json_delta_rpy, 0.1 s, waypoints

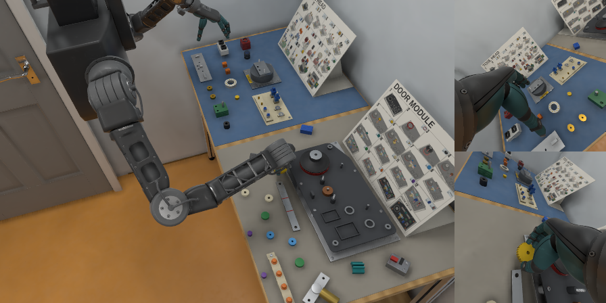R 494 -317 61, 0 0 -100, 55 84 0, 41, tips 15 18 124, 24 74 125, 6 74 125, -10 40 63. L 417 252 254, 0 -1 -100, -98 20 -1, 96, tips 15 12 123, 21 -106 124, 4 -106 125, -13 -107 122. Base. Camera 177 -1039 1097, 12 63 -77, 96 -27 -8

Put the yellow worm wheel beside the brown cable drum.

{"right": {"position": {"x": 29.5, "y": -36.0, "z": 19.0}, "rotation": {"roll": 0.1, "pitch": 0.5, "yaw": -4.5}, "grip": 0.27, "thumb": {"thumb_x": 0.7, "thumb_y": 10.0, "thumb_z": -1.6}, "index": {"index_x": -0.6, "index_y": -7.0, "index_z": -1.1}, "middle": {"middle_x": 0.0, "middle_y": -6.1, "middle_z": -2.1}, "ring": {"ring_x": 0.0, "ring_y": 0.0, "ring_z": -2.4}}, "left": {"position": {"x": 0.0, "y": 0.0, "z": -0.1}, "rotation": {"roll": 0.2, "pitch": 0.0, "yaw": 0.8}}, "base": {"forward": -0.5, "left": 0.0, "turn_left": 0.0}}
